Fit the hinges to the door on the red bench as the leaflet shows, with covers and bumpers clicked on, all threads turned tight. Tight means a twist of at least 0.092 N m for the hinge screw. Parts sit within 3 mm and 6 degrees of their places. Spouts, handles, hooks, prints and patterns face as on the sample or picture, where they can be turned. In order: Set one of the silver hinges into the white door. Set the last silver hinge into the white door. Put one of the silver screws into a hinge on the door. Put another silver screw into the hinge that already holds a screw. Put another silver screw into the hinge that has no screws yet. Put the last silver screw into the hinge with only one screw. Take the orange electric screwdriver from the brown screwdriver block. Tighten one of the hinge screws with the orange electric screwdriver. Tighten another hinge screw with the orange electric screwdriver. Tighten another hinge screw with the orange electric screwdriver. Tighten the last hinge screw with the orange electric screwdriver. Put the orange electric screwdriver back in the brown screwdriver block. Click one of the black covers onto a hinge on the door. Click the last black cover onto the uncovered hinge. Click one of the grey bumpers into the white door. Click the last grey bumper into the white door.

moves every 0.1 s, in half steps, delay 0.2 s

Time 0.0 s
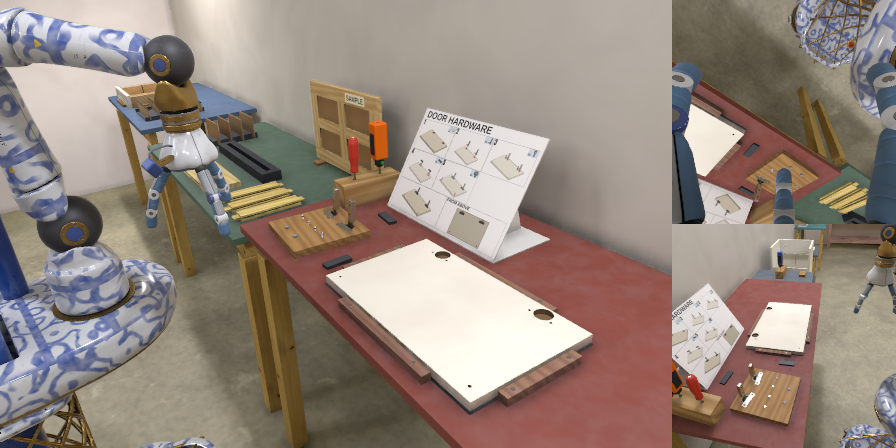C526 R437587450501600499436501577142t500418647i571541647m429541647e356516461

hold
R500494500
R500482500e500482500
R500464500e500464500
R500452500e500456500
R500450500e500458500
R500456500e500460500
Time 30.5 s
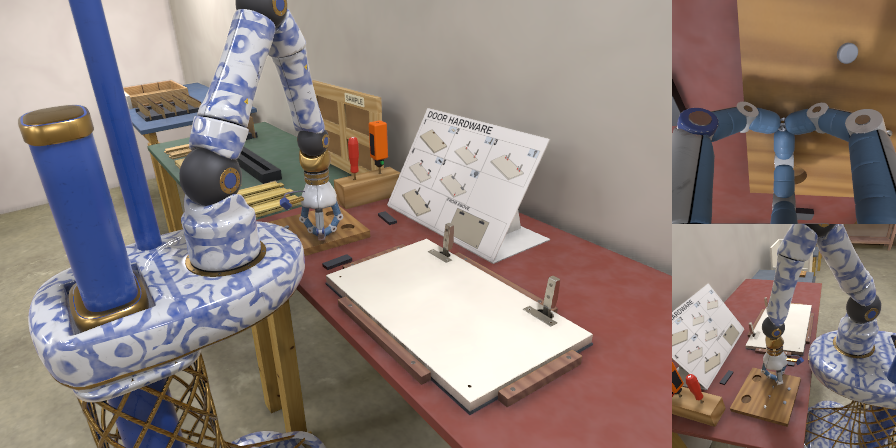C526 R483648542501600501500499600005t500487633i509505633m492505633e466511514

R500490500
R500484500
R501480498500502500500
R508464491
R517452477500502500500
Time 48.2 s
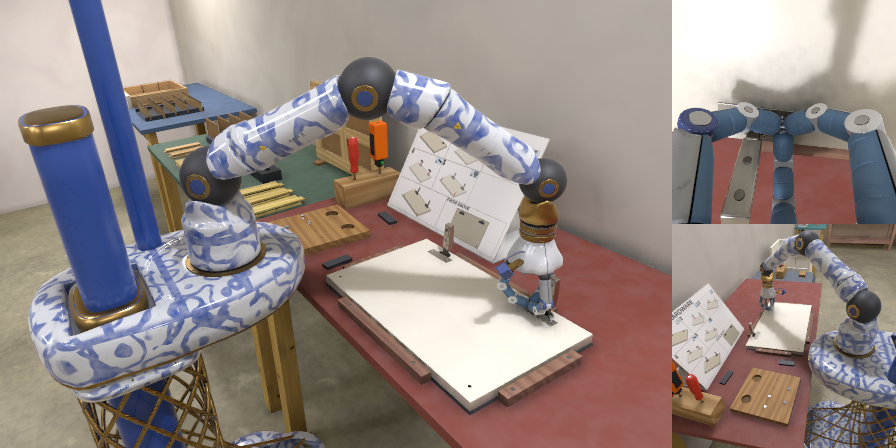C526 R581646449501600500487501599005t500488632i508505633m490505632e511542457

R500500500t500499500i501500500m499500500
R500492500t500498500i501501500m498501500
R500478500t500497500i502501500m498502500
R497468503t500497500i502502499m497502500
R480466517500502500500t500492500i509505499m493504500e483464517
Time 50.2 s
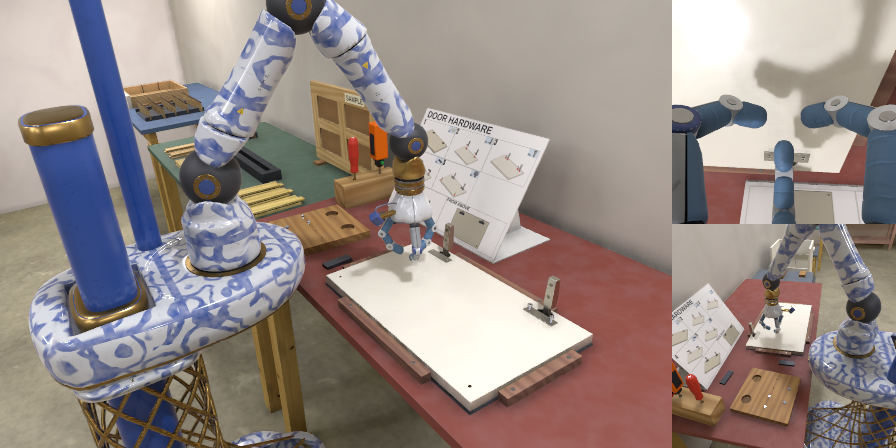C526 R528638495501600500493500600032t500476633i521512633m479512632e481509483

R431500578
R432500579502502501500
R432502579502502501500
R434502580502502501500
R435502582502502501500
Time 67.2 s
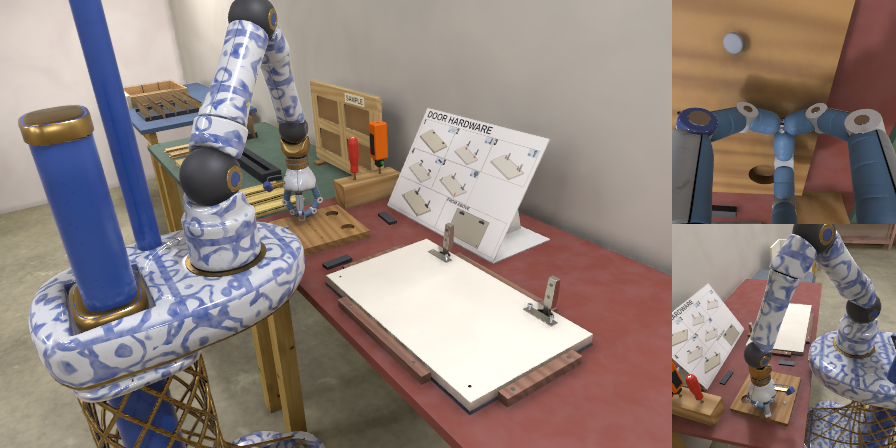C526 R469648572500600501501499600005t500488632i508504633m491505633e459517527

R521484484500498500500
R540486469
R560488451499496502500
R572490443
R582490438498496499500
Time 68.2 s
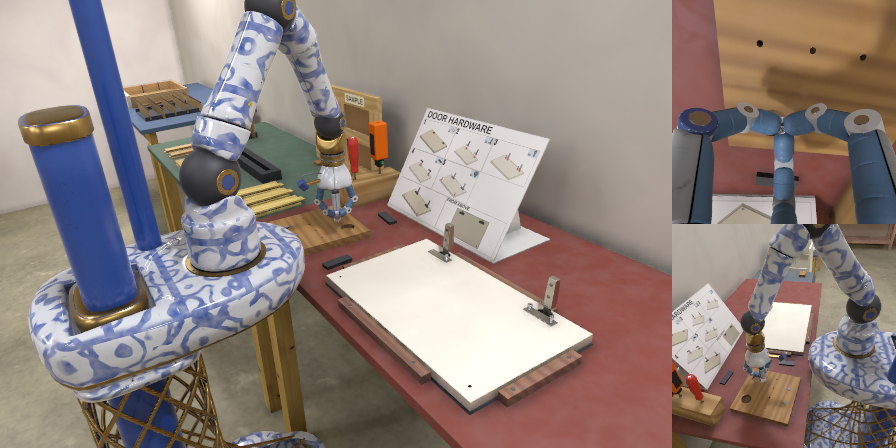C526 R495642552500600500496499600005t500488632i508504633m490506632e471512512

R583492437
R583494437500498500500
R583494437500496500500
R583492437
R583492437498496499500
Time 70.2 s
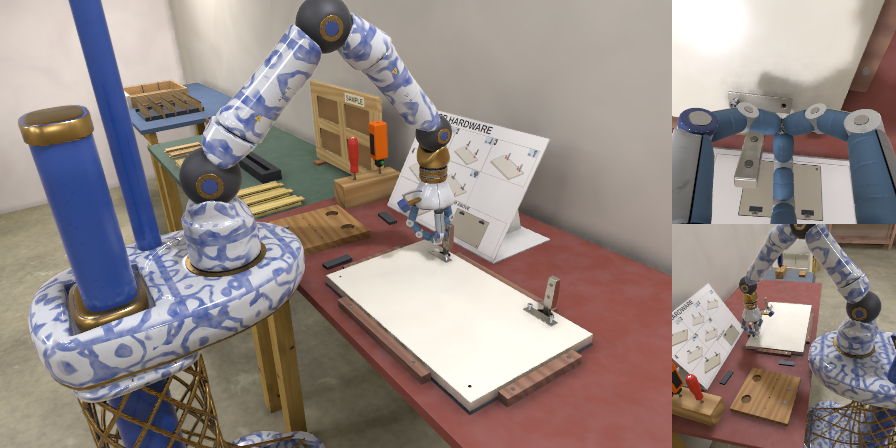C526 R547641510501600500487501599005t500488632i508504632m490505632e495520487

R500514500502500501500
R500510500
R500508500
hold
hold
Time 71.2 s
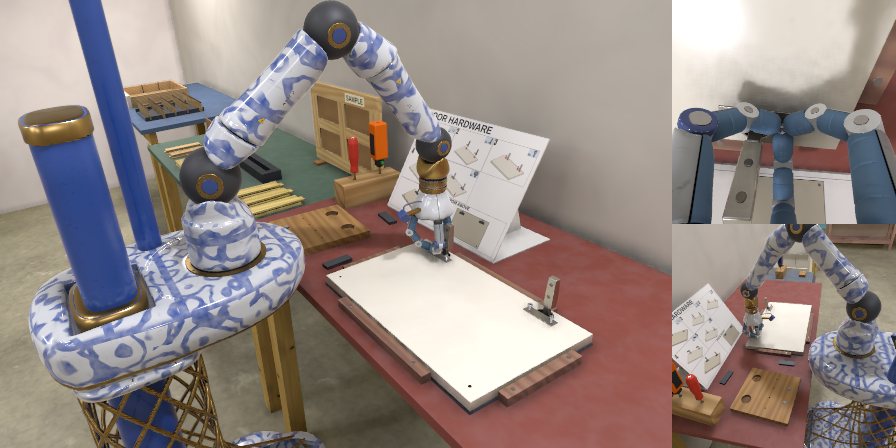C526 R547646510500600500487500599005t500488632i508504633m490505632e498523487

R500486500t500497500i502501500m498501500
R498480499t500497500i503501500m497501500
R498478499t500492500i509505500m493504500
R500478500t500491500i511506499m492505500
hold
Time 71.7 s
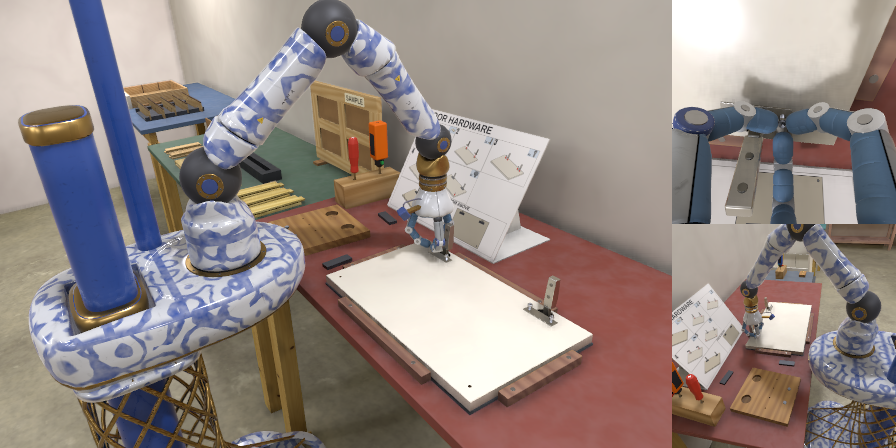C526 R547644510500600500487500599011t500485632i510506633m487506632e496521487

R500496500i505503500m497503500
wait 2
Rm499501501
Rt500493506i506504506m494504506
Rt500478514i521513515m478512515
Rt500456515i534520515m466519515
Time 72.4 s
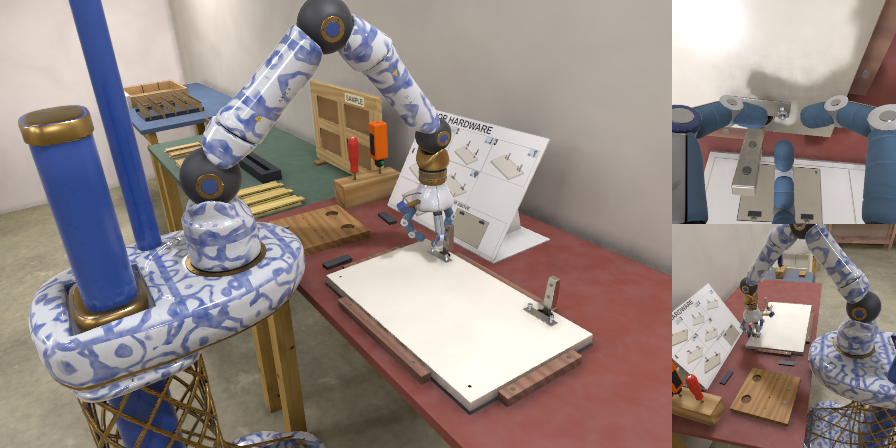C526 R547641510500600500487500599031t500476632i521512632m480512632e495520486

Rt500454507i538522507m461522507
Rt500468500i529516500m471517500
Rt500484497i517510497m483510497
hold
Ri503502499
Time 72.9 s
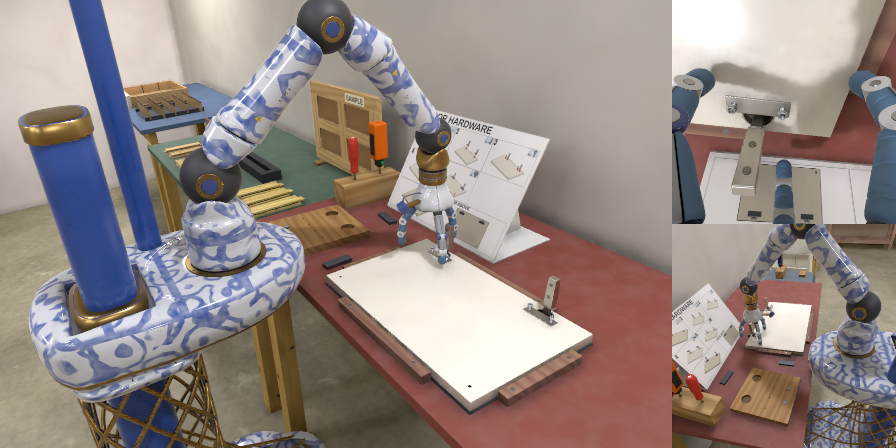C526 R547641510500600500487500599138t500422648i566538648m434538648e495520486

Rt500499500
hold
R500496500t500506500i497498500m503499500
R500484503503502500500t500512500i492495500m507496500
R498470509506504500500t500512500i489494500m510494500
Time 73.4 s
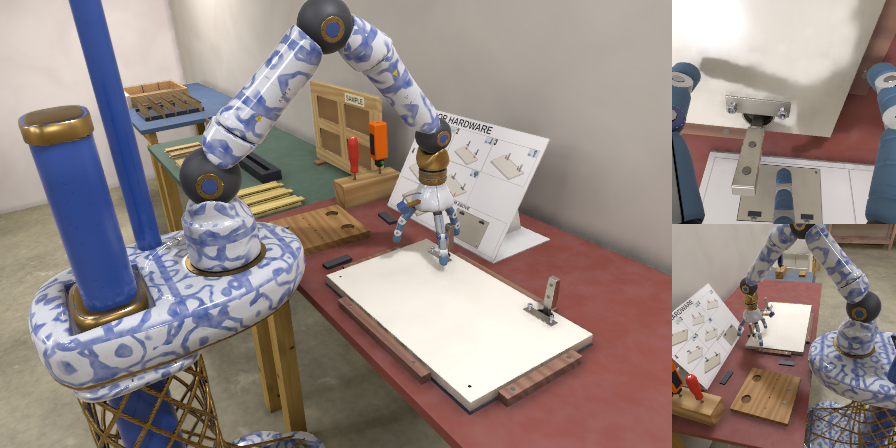C526 R547641510500600500487500599142t500418646i571541646m429541647e495520486

R495456525507504501500t500509500i490494500m510494500
R492446543509506502500t500506500i490494500m510494500
R486444562509506502500t500505500i490494500m510494500
R482446579507504501500t500505500i490494500m510494500
R481454589507504501500t500506500i496498500m504498500
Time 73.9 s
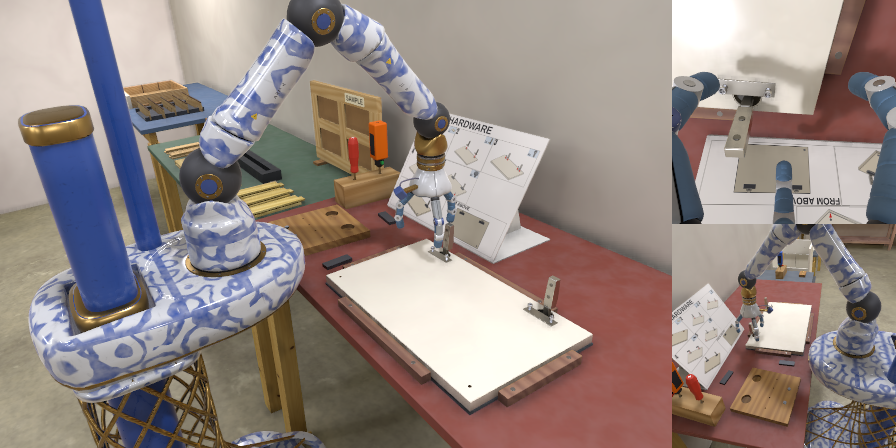C526 R546632515500600505490495599116t500434647i557533647m443533647e491516485

R481458592507504501500t500507500i496498500m504498500
R480460591509504502500t500508500
R480460594510506501500t500505500i487492499m513493499
R480462594508506499500t500498500i499499500m501499500
R480462594508504499500t500501500
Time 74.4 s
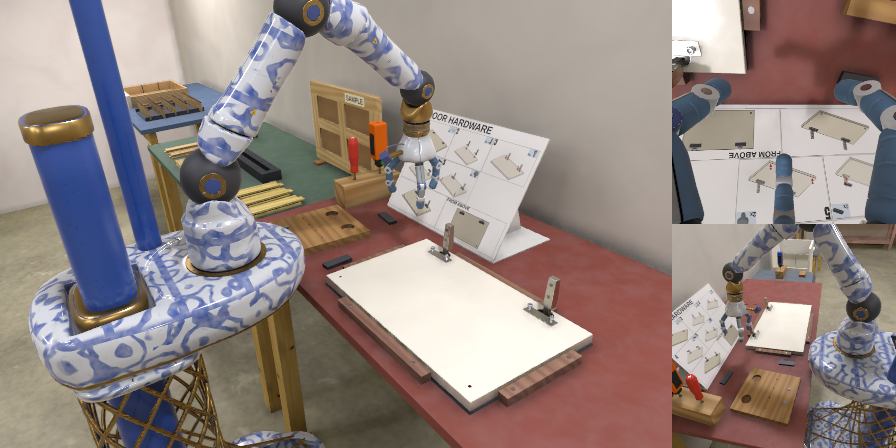C526 R541619539500599512495488599095t500444647i548528647m452528647e485513492

R480462594508504499500
R480464594510504501500m498501500
R479464592509504502500
R480462594508506499500
R480462594508506499500
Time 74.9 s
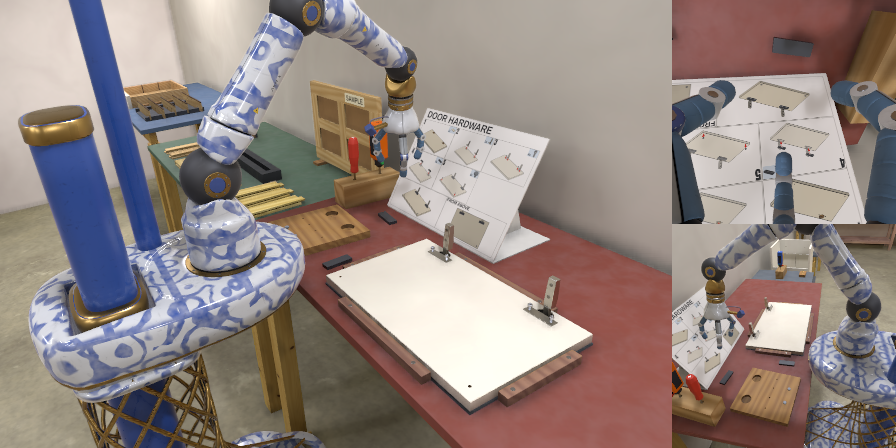C526 R535609566501598520499480598090t500446647i546526647m454526647e483514500

R479462595508504499500
R480462594508504499500
R480462591508504499500
R482466582510504498500
R484472571510506498500
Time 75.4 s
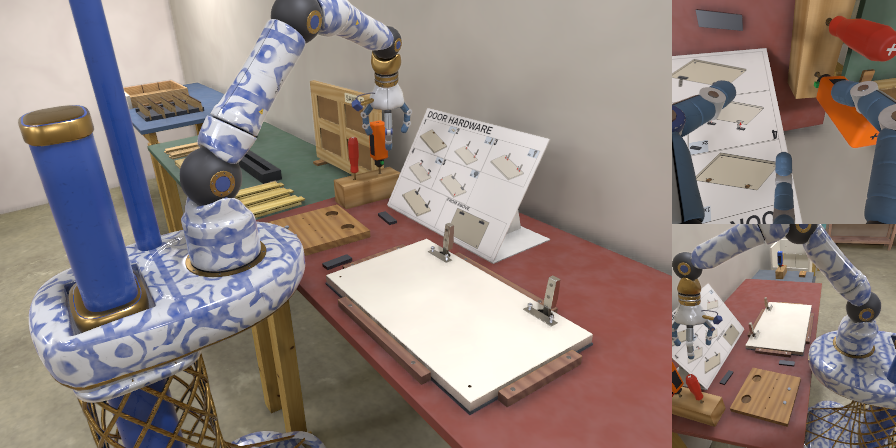C526 R529597594502596527505473596091t500446647i546526647m454526647e482520514

R488478553508506499500
R493484536508504499500
R497492519
hold
hold
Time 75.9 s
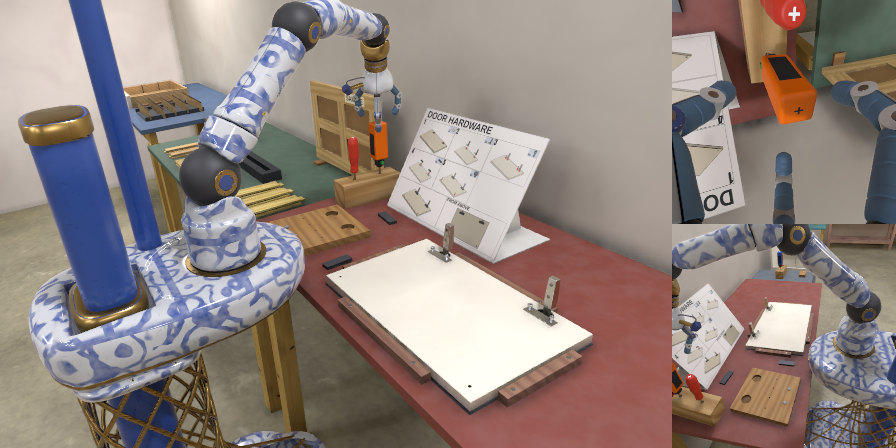C526 R526591610504594533508466594091t500446647i546526647m454526647e480523520

hold
R500514506502502501500t500502500i498499500m502499500
R501534514t500505500i496498500m504498500
R503556518501502498500i496498500
R501572517501502498500t500505500i496498500m504498500
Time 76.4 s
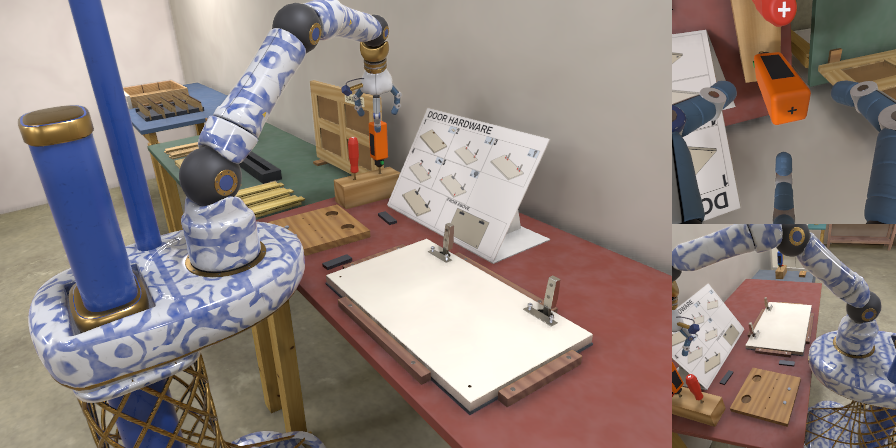C526 R526593611504594534509465593089t500447647i545526647m455526647e481523520

R501578508t500505500i496498500m504498500
R500574503500502500500t500505500i496497500m504498500
R500558500t500505500i496497500m504497500
R500538500t500505500i496497500m504497500
R501518498t500505500i495498500m504497500
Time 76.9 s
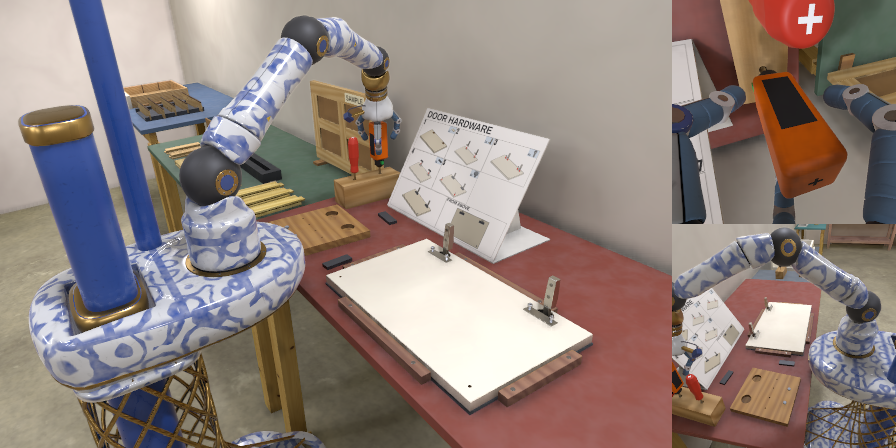C526 R526612614504594534510465593074t500455647i539523647m460523647e484530525

Rt500505500i495498500m505498500
R498500499t500505500i495498500m505498500
Rt500505500i496497500m505497500
Rt500506500i496497500m505497500
R500498500t500506500i495497500m505497500
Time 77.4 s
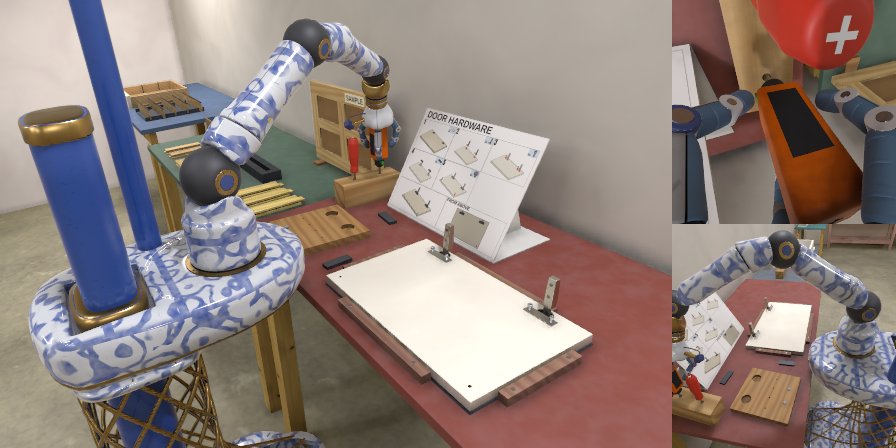C526 R526616614505594535510465593058t500464647i532519647m468519647e484531525

Rt500506500i495497500m505497500
Rt500500499i500500499m505497500
Ri500500499m505497499
Rm505497500
Rm505497500
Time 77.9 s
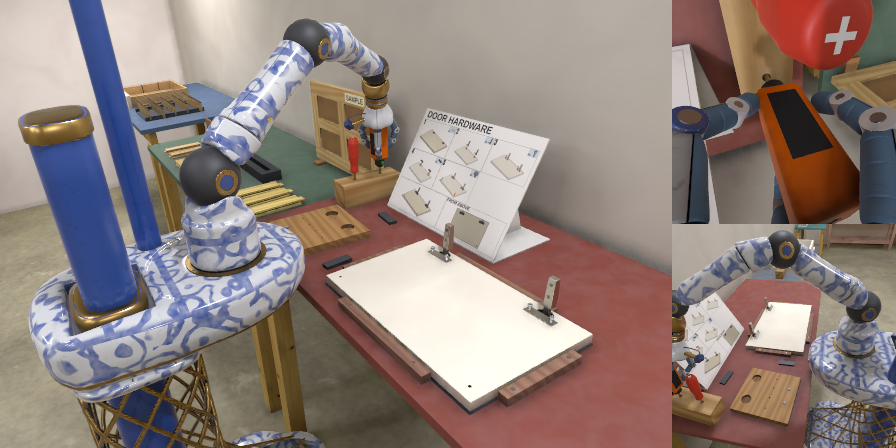C526 R526616614505594535510465593049t500467647i530518647m475514647e484531525

Rt500506499i493495498m507496497
Rt500519493i476486489m523487487
Rt500531486i462478478m535480475
Rt500533483i460477474m537479471
hold
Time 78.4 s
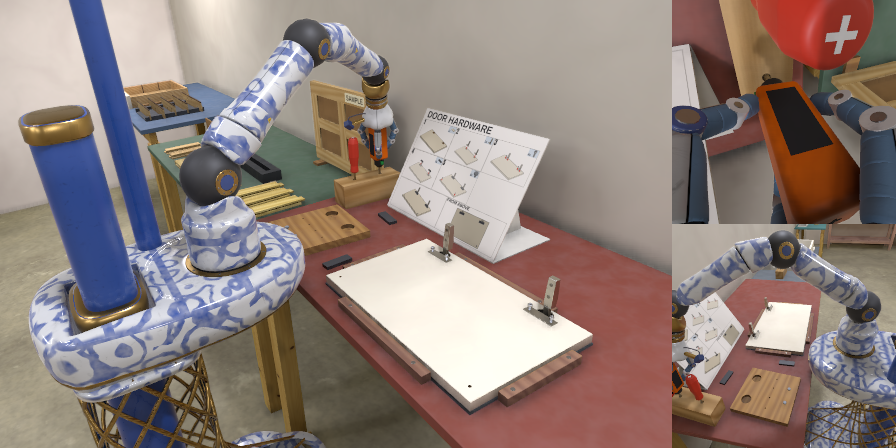C526 R526616614505594534511465593042t500469646i528516646m479512645e484531525

hold
hold
R500490500
R500482500
R500466500
R499452502
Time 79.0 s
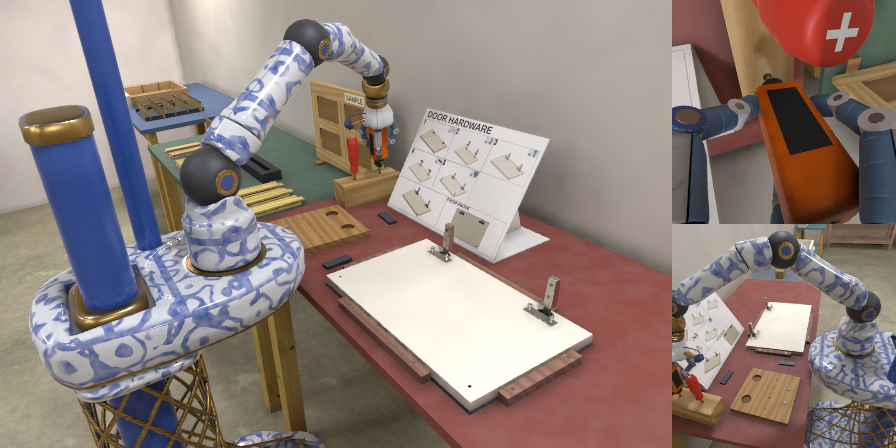C526 R526614614505594534510466593040t500470645i527516645m480511645e484531525

R498436499
R498430499m536481473
R500436500
R499452502
R500472500
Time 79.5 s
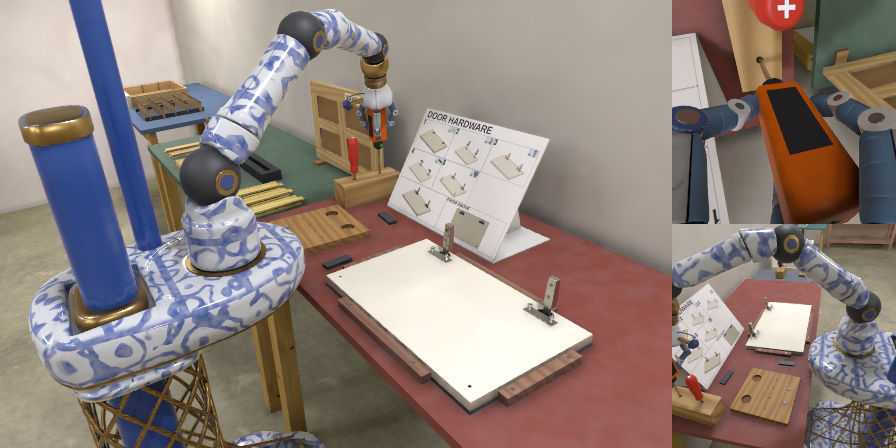C526 R526599614505594534511465593040t500470645i527516645m480511645e482527523

Ri463476475m536482473
hold
hold
R503496484500510500500
R506492466500520500500
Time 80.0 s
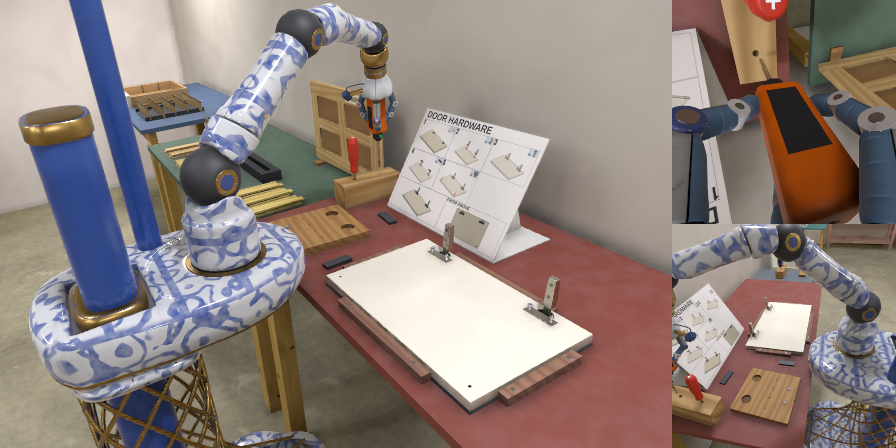C526 R526596614505594535511465593040t500470645i527516645m480511645e481526523

R510490445500524500500
R514496428499524502500
R517502412499524502500
R519504401499526502500
R519504395496526502500
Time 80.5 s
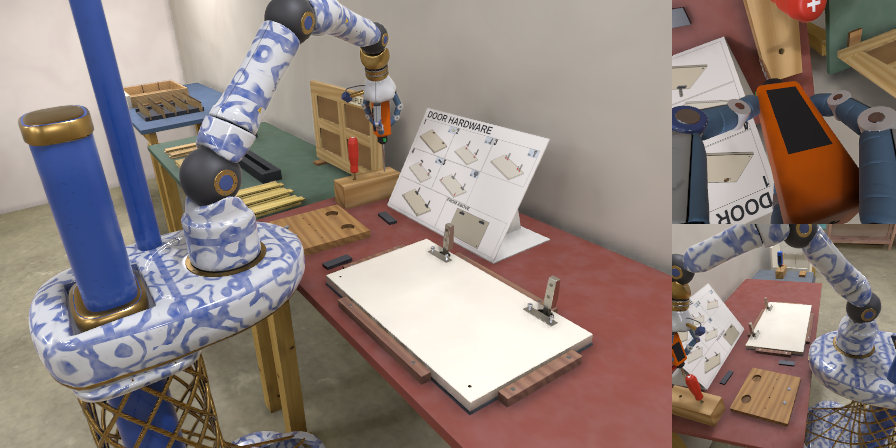C526 R529595601511594533528465590040t500470645i527516645m480511645e478518516

R520504396496524502500
R522506398499524502500
R520506396499524502500
R520504396499524502500
R520506396496524502500
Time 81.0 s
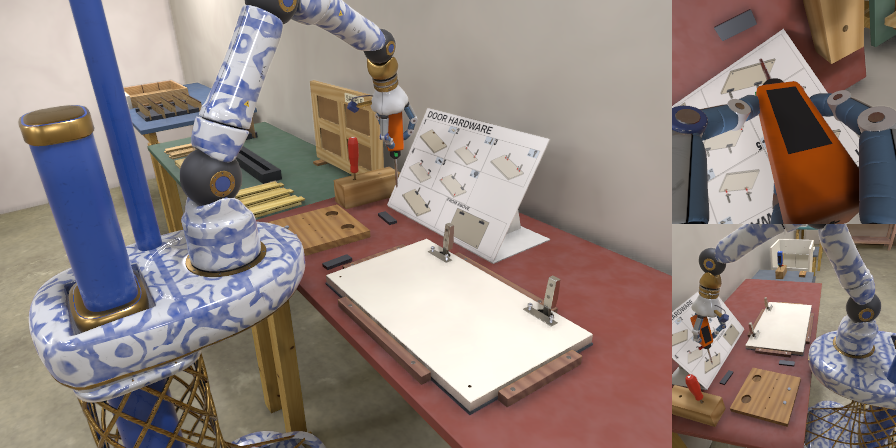C526 R535598570518594529550466580040t500470645i527516645m480511645e471507499

R519506398496524502500
R521506399499524502500i462476474m535482474
R521506399499524502500
R522506398499524502500
R521506399499524502500
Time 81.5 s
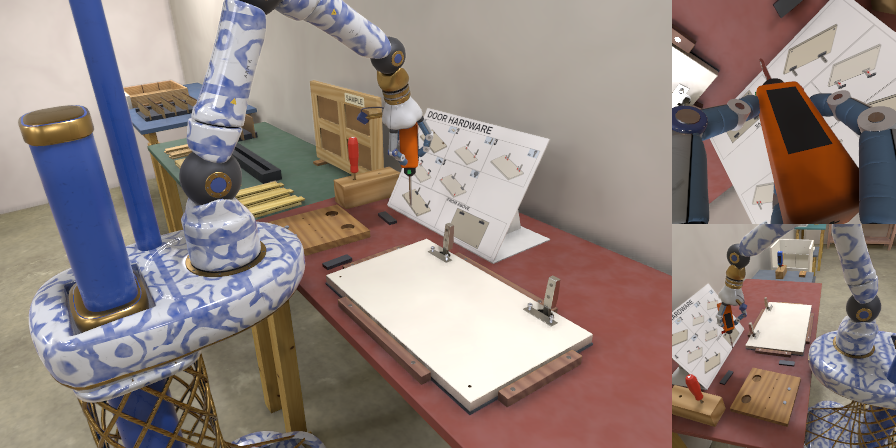C526 R541600541522595523567468566040t500470645i527516645m480511645e466502489

R519506401499524502500
R517506409499524502500
R514506422499524502500
R511506441499524502500
R508504460497524500500
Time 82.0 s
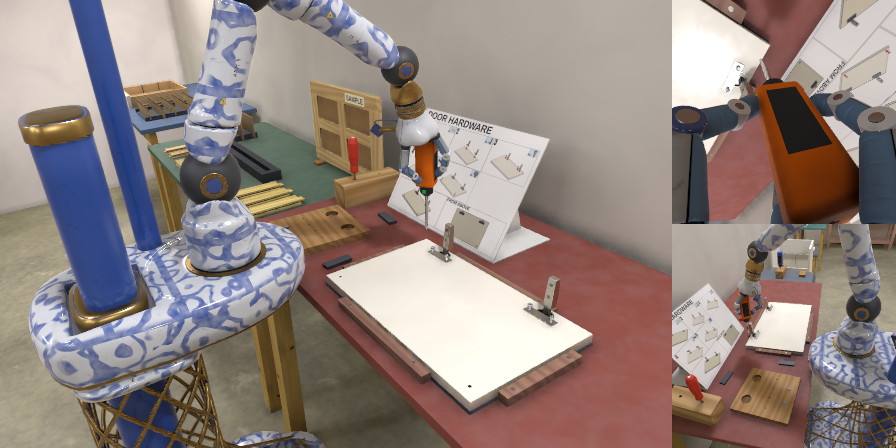C526 R546602518526595518580469551040t500470645i527516645m480511645e464501484

R504502480497514500500
hold
hold
hold
R498506496500502500500
R498514493502502501500
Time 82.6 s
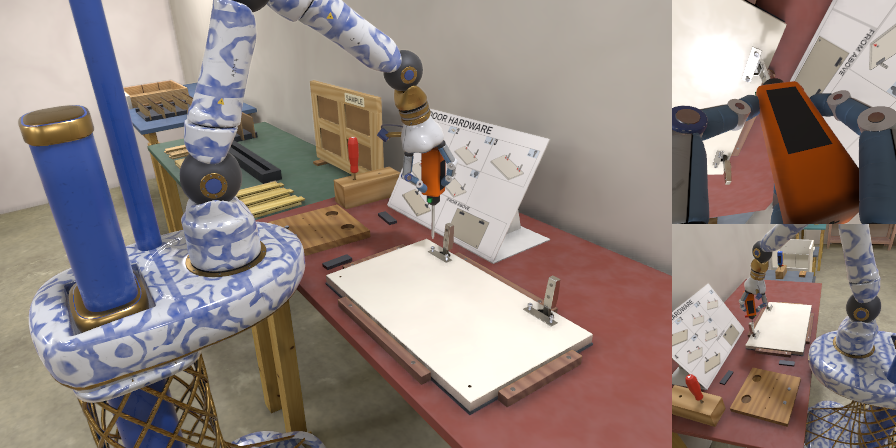C526 R547603510527595514586470541040t500470645i527516645m480511645e464501483

R500516494
R500514497t500532483m535482475
R498512499
R497508500
R498506499
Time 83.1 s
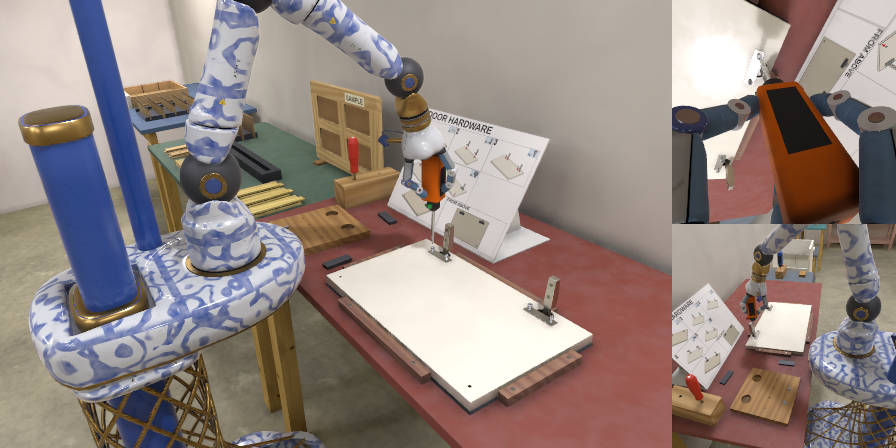C526 R547607509527595514587470540040t500470645i527516645m480511645e466501483

R500506500
R500506500
R500510500
hold
R497512500
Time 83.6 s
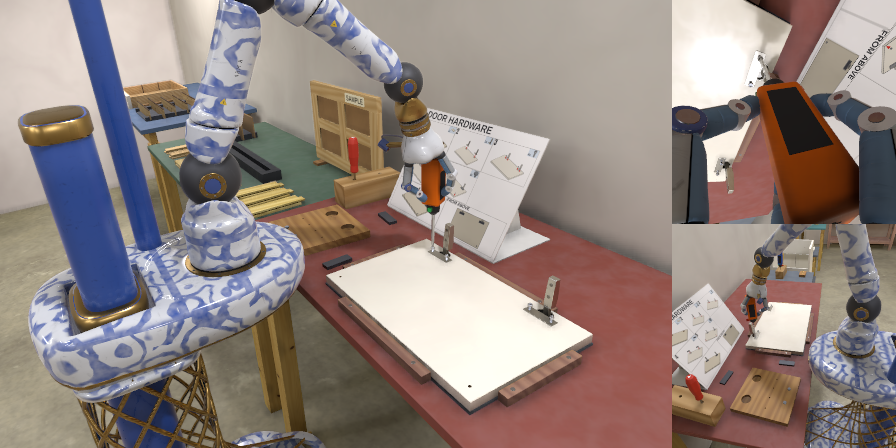C526 R547609509527595514586469540039t500471645i527516645m481512645e467501483

hold
R500512500
R500514500i462474473m534480476
hold
R500514500
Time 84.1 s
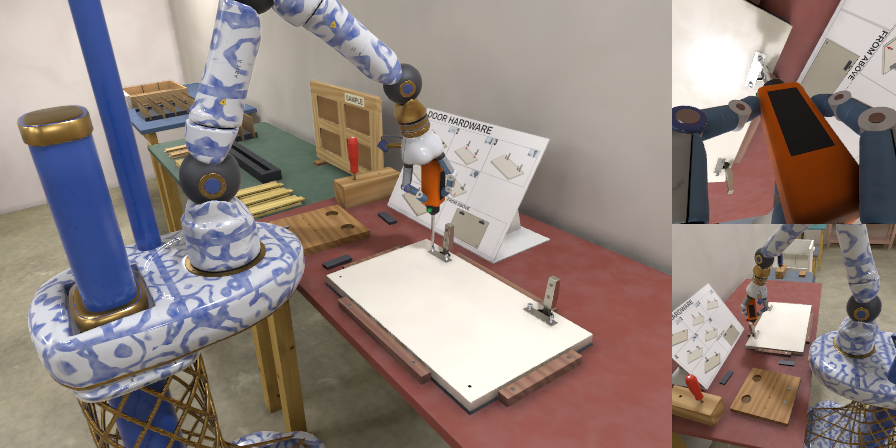C526 R547609509527595514586469540039t500471644i527517645m481512645e467502483

R500514500
R500514500
R500514500
R500514500
R499516502
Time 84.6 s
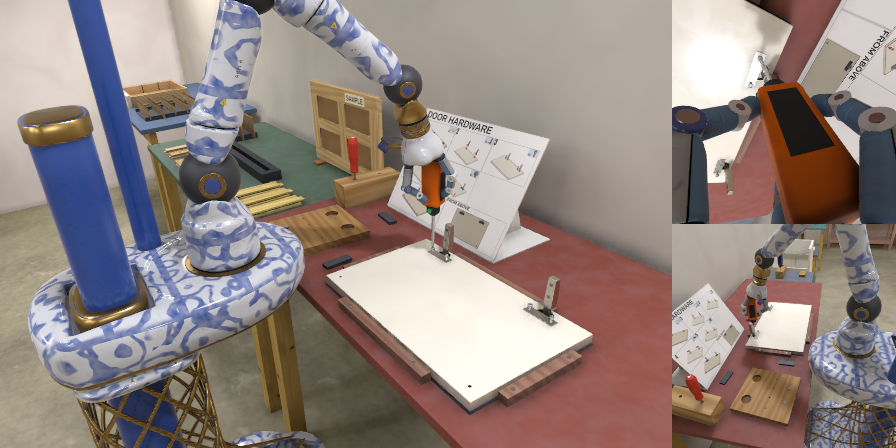C526 R547610509527595514586469540039t500471644i527517645m481512645e467502483

hold
R500516500
hold
R500516500
hold
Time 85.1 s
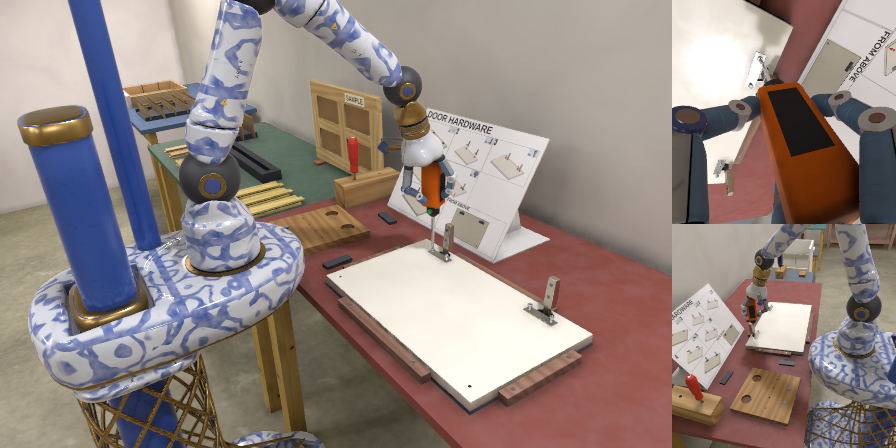C526 R547610509527595514586469540039t500471644i527517645m481512645e467502484

R500516500
R500516500
hold
R499516502
Rt500530485i461477474m535479472
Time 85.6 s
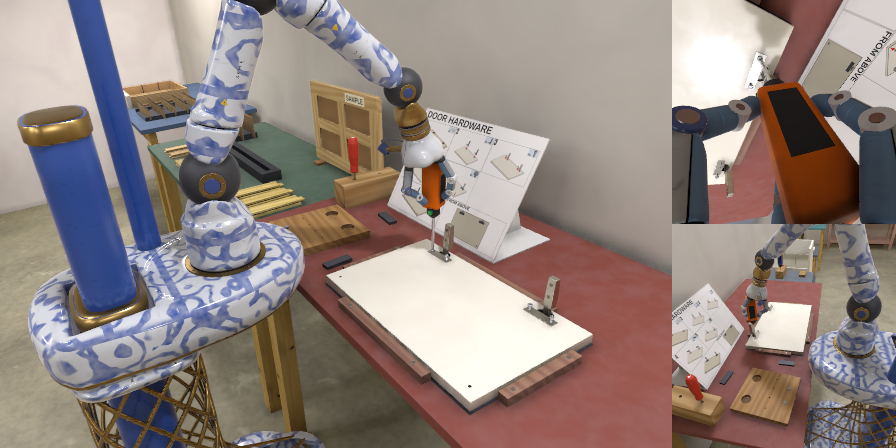C526 R547611509527595514586469540039t500471644i527517645m481512645e468502484

hold
Rm533477473
hold
hold
Ri458480474m531474473
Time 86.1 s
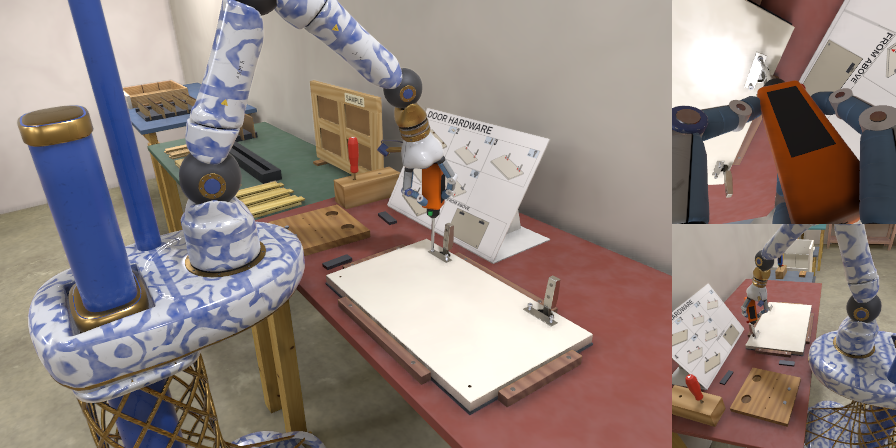C526 R547611509528595514586469541040t500472644i530516645m483515645e468502484

hold
R499510502500498503500
R500504500500486503500
R498502499503478503500i457480474m531473473
R500500497502474501500
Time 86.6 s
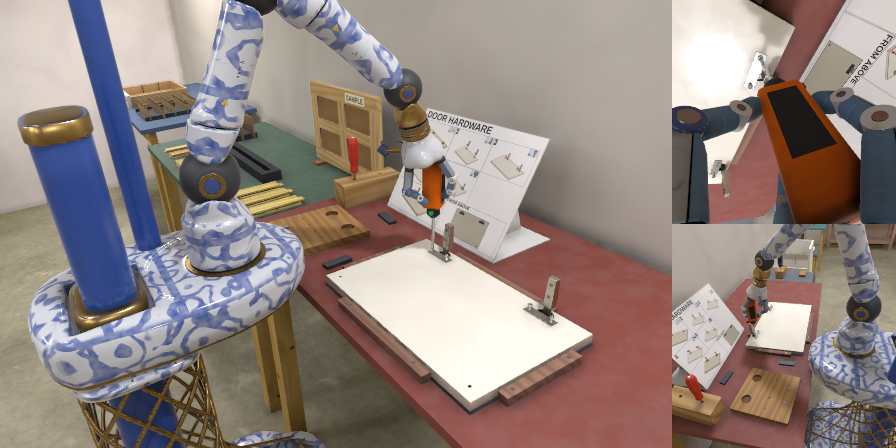C526 R547611509527595515585469543040t500472644i530516645m483515645e468502483

R501494498502478501500
R502484501i461478475m535479473
R497474492502502501500t500531484i464478476
R487462473499512502500
R494466461497520503500i465477476m537482472
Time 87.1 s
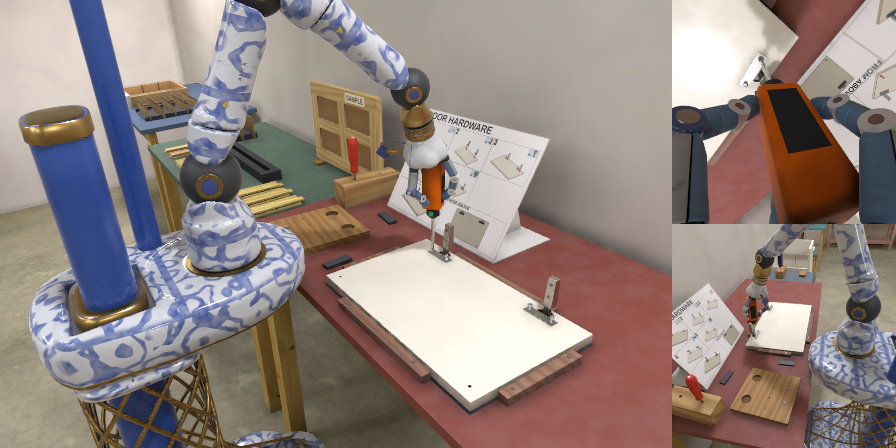C526 R547609509523595520575470558039t500471645i525518645m479509645e468502480

R515476461498522506500
R532488469498520506500
R536494483498520506500
R526498494497516503500
hold
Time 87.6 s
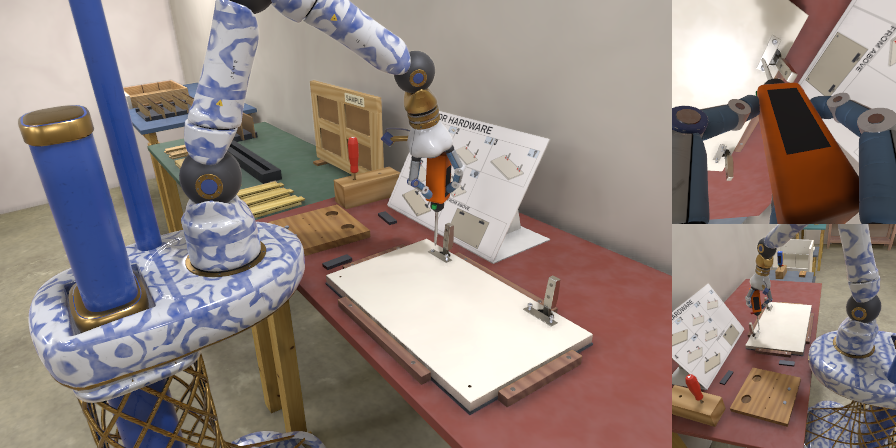C526 R549603500522596515585474546039t500471645i525517645m479509645e466501480

R503498500t500532483i465476476m537483472
hold
hold
R500498500498500496500
R499498502498498493500
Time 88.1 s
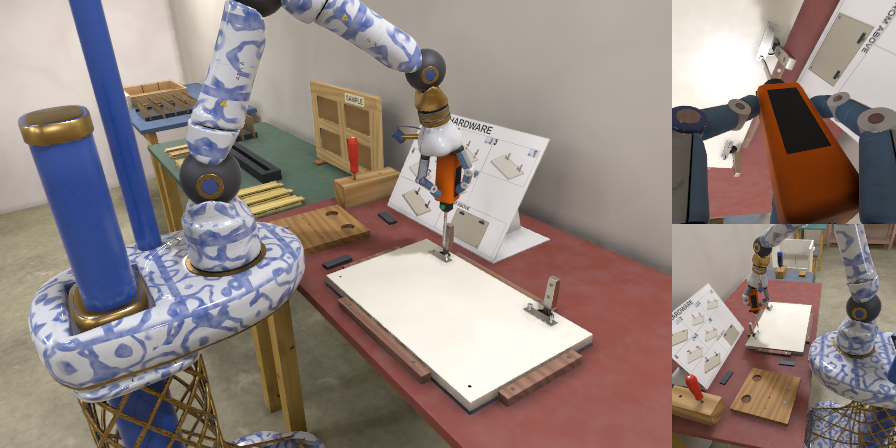C526 R553603499522597512588475540039t500471645i526517645m480510645e469502481

hold
R500498500501500498500
hold
hold
R498506496
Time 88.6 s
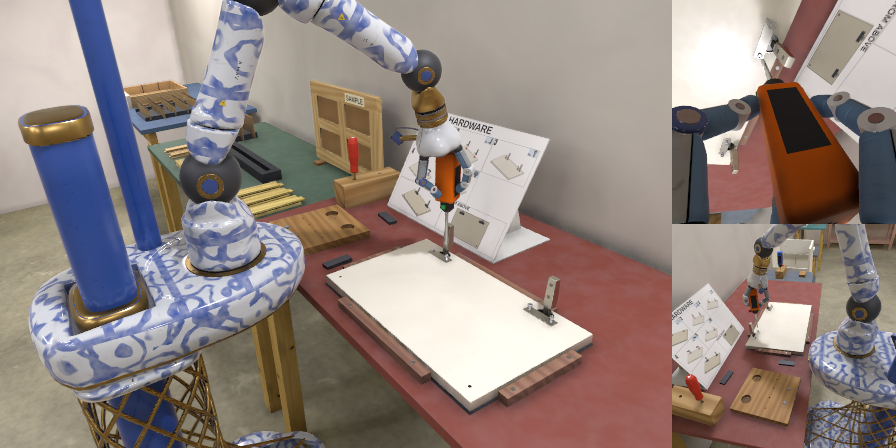C526 R553603500525596511587473541039t500471645i526516645m480510645e468502481

R498514493501500498500i464475476m537483473
R498518493
R498516496501500498500
R500510500
R500508500
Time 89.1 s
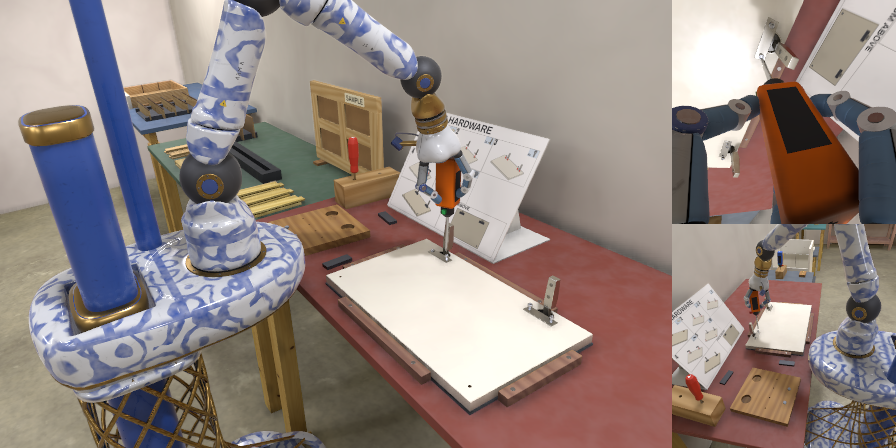C526 R553606499525596512587472541039t500471645i527516645m481511645e469502480

R497508500
R497508500
R498508499
R500510500
R500512500
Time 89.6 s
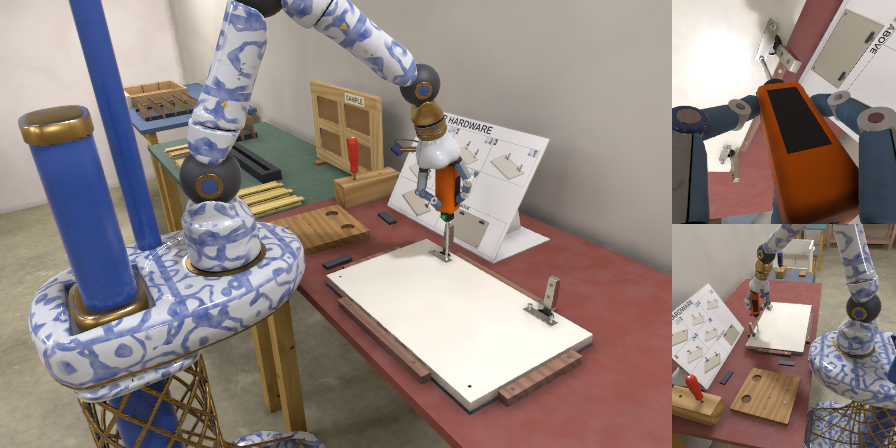C526 R553609499526596513587471541039t500471645i527516645m481511645e470503480

R500512500
R500512500
R500514500
hold
R500514500
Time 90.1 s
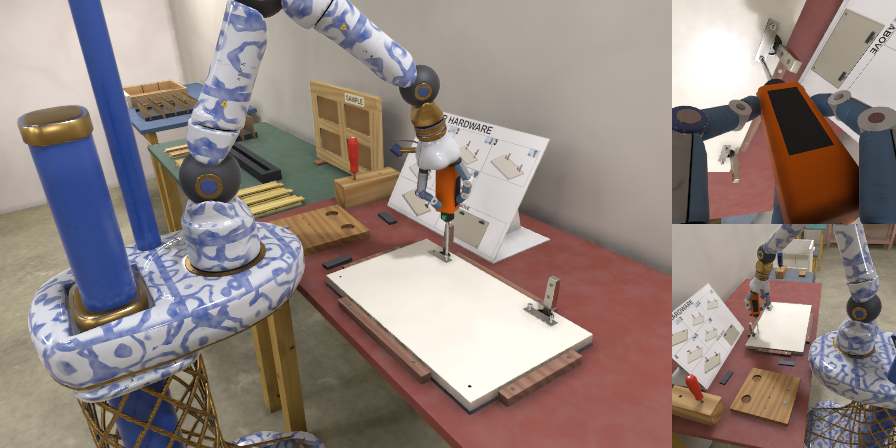C526 R553609499526596513587471541039t500472645i527516645m481512645e471503480

R500514500
R500514500
R500514500
R500514500
R500516500
